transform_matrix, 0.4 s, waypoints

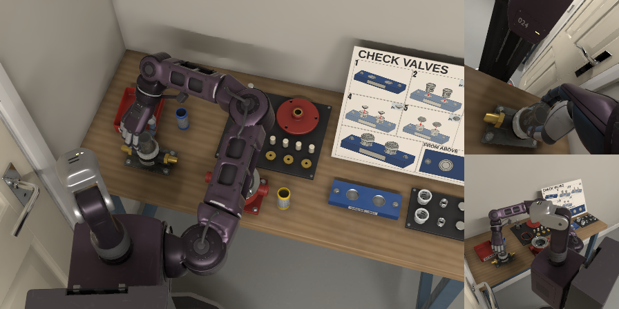R 426 -5 96, 0 0 -100, -78 63 0, 39, tips 14 15 104, 18 67 105, 3 66 105, -11 60 102, -23 61 92. Base. Camera -413 -265 1425, 51 3 -86, -2 -100 -4
matrix: -0.631 -0.776 0.002 0.426 -0.776 0.631 0.004 -0.005 -0.004 0.001 -1.000 0.096; gripper: 0.039; thumb: 0.014 0.015 0.104; index: 0.018 0.067 0.105; middle: 0.003 0.066 0.105; ring: -0.011 0.060 0.102; little: -0.023 0.061 0.092
base: 0.000 0.000 0.000

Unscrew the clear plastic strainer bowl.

matrix: -0.793 -0.609 0.000 0.424 -0.609 0.793 -0.003 -0.005 0.002 -0.002 -1.000 0.094; gripper: 0.055; thumb: 0.014 0.002 0.104; index: 0.018 0.077 0.106; middle: 0.003 0.076 0.106; ring: -0.011 0.072 0.102; little: -0.023 0.072 0.092
